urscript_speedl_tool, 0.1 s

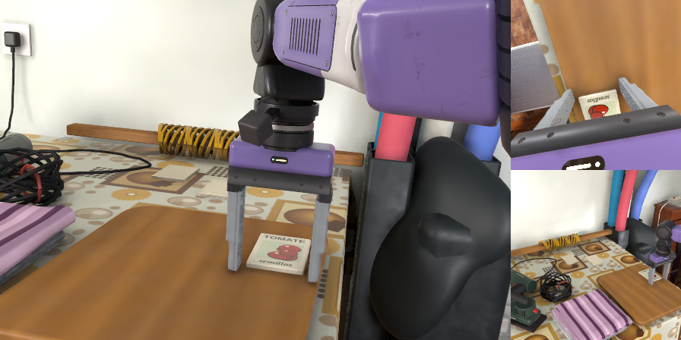R 38 254 540, 0 100 0, -98 0 20, 82. Camera 289, 2 26 97, 100 -6 0

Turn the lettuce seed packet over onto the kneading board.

speedl(in_tool([-0.010, 0.007, -0.054, 0.00, 0.00, 0.00]), a=5)
rq_move(65)
